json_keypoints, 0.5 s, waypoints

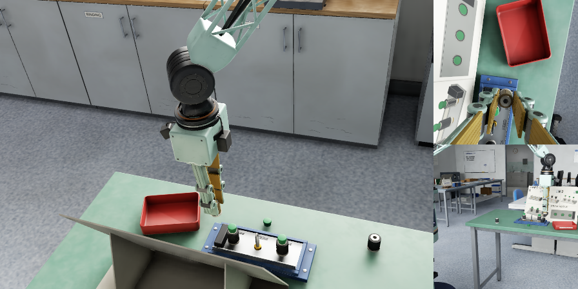R 795 468 129, -2 0 -100, 0 -100 0, 27. Camera 434 1161 921, 34 -70 -63, -93 -35 -11
{"arm": {"points": [797.3, 468.6, 249.2, 795.0, 491.5, 129.1, 794.9, 444.8, 129.3]}}

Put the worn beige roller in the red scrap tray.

{"arm": {"points": [924.4, 445.8, 233.9, 924.8, 455.8, 113.9, 924.8, 435.7, 113.9]}}
